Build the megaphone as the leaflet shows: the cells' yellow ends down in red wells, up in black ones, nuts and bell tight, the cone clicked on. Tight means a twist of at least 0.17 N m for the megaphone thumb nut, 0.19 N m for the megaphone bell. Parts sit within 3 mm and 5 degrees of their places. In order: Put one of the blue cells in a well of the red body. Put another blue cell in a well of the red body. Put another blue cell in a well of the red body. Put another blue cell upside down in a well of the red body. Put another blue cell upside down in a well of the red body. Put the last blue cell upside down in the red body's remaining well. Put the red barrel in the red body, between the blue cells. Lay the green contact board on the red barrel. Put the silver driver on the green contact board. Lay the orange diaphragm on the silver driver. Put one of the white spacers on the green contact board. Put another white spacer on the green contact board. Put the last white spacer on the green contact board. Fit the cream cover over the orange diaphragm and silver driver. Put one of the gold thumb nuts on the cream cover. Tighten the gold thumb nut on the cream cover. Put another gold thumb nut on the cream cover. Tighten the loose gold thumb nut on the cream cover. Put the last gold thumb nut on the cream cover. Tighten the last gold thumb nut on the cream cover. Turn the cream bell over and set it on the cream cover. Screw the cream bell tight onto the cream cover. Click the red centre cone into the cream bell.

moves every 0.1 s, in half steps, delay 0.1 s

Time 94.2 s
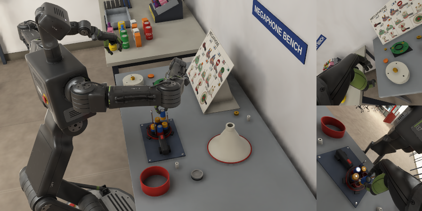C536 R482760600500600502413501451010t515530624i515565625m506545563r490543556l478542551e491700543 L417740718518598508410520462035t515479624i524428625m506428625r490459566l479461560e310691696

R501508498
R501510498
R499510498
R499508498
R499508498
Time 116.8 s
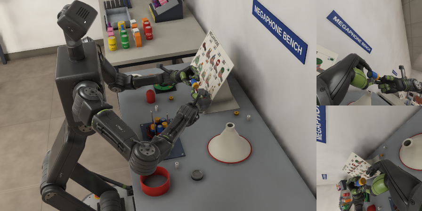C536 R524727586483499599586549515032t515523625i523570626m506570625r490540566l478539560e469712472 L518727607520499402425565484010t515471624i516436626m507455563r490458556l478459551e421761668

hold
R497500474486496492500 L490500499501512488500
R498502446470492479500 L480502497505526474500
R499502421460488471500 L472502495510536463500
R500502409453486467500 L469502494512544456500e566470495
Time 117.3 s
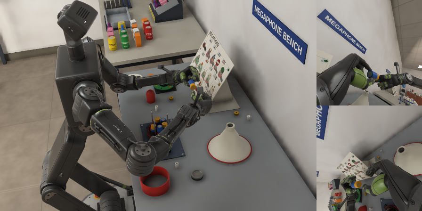C536 R524728576480519596591540511032t515523625i523570626m506570625r490540566l478539560e464708467 L514728607504501400436576499010t515471624i516436626m507455563r490458556l478459551e426760665

R500504401447486465500 L467504493513548452500
R500504402448486463500 L465504492513548452500
R498506402448484463500 L463502492515550452500t503483495r500499499
R497506404448484463500 L463502490515550452500
R497506406448486463500 L463500490513550452500
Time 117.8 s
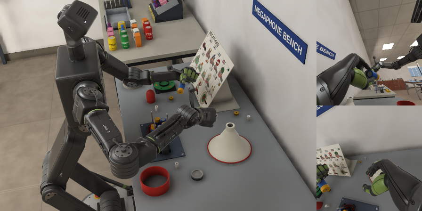C536 R525732548484568571599512511032t515523625i523570626m506570625r490540566l478539560e452699458 L504731605465521409481594529010t516471624i516437625m507455563r490457556l478459551e446749662

R495506405446486462500 L461500489513550452500
R495508405445484464500 L461502489515550452500e560440477
R496510408447486465500 L462502488515548454500e553434489
R495510418455488469500 L463500490513542458500e545430508
R494508430460488472500 L467498491511538461500e540418521
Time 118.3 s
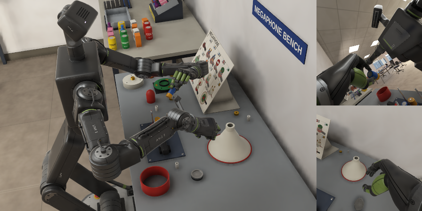C536 R525736520506595530596487523032t515523625i523570626m506570625r490540566l478539560e439694452 L494733602445551434536586536010t516471624i516437625m507455563r490457556l478459551e461733659

R496508439465490476500 L467500493511538461500e540408521
R495506449470492479500 L463502492512542458500e536402514
R496504462478494484500 L457504490514546456500e531412500
R496500482 L454506487515548454500e524434490
R497498495 L454506487513548454500e516452488
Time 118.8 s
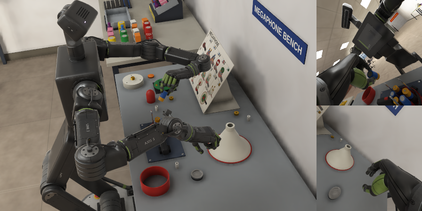C536 R525738507521598508592478534032t515523625i523570626m506570625r490540566l478539560e431691450 L484735600450579464578559521010t516471624i516437625m507455563r490457556l478459551e469710662

L455506490513548454500e511460489
R497496503498500499500 L455508490513548454500e511448489
L453510489513548454500e512434487
L451514491513546454500e511434482
R498498501 L451526491513546454500e510452478
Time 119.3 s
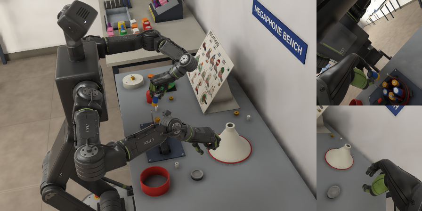C536 R525738507521598507592478534032t515523625i523570626m506570625r490540566l478539560e431691450 L473739598480598492597519485010t516471624i516437625m507455563r490457556l478459551e472695659

L458542493511540461500e509478475
L476560498506522479500e505508481
L490570499502508492500
L498566501
L499546502
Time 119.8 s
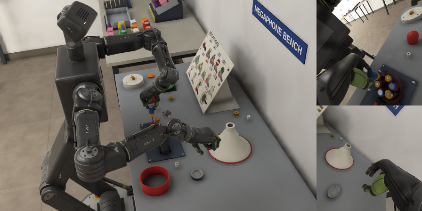C536 R525738507521598507592478534032t515523625i523570626m506570625r490540566l478539560e432692450 L468756597498600500594502467010t516471624i516437625m507455563r490457556l478459551e473698655

L498522501
L496504501
hold
hold
hold
hold
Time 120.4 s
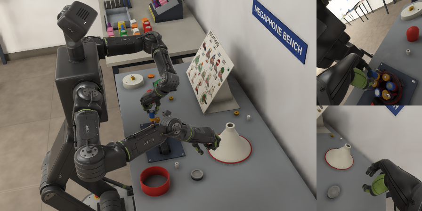C536 R525738507521598507592478534032t515523625i523570626m506570625r490540566l478539560e432692450 L468759597498600500594502467010t516471624i516437626m507455563r490457556l478459551e473700655

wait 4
L498500501t500483495i502517494
L498504501498500501500
L498508501
L499508504498500501500
L497510503
L497510503
